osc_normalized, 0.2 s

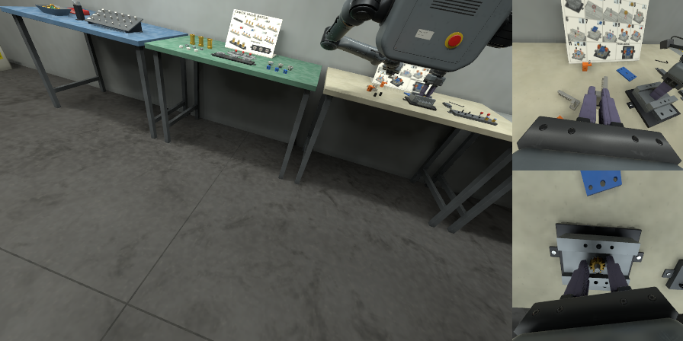R 559 -375 905, 0 -1 -100, 23 -97 1, 34. L 550 -121 994, 82 -39 -42, -43 -90 0, 12. Base. Camera -1075 378 1232, 77 11 -63, 26 -95 16

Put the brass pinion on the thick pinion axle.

[0.005, -0.002, 0.011, 0.000, 0.000, 0.000, 0.13, 0.000, 0.000, 0.000, 0.000, 0.000, 0.000, 1.00, 0.000, 0.000, 0.000]
